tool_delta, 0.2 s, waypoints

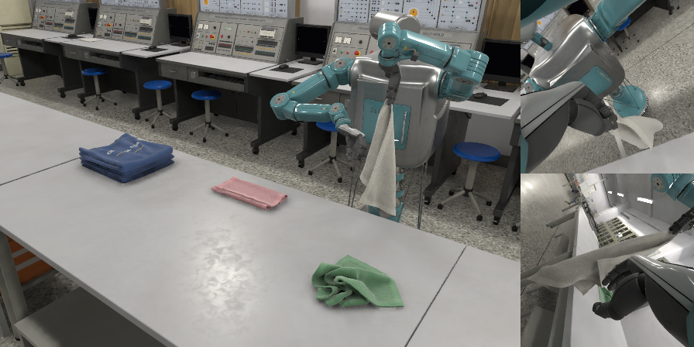R 352 654 1538, -13 80 -58, 49 -46 -74, 37, tips 15 21 124, 21 73 125, 4 73 126. L 431 406 1438, -9 98 -19, -43 -21 -88, 0, tips 15 -38 125, 21 -49 125, 4 -48 126. Base. Camera 1598, 0 42 91, 100 0 0

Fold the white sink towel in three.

R512508497498491484501t500500500i500500500m500500500 L500500500t505464482i497524487m501513492
